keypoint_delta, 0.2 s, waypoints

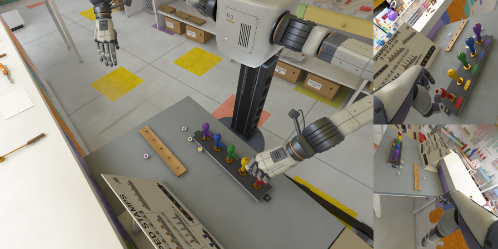R -327 525 826, 0 100 0, 7 0 -100, 96, tips 15 -12 123, 21 106 124, 4 106 125, -13 107 122, -28 104 102. L 206 659 334, -3 100 -1, 99 3 14, 17, tips 17 -24 106, 17 -70 108, 6 -44 73, -10 -41 64, -21 -40 57. Base. Camera 1638, -4 77 63, 100 5 0

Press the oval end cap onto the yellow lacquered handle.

R500500500r500500500 L457491535507500493498501510t500500500i500499500m500500501r500500502l500500502 B500500500
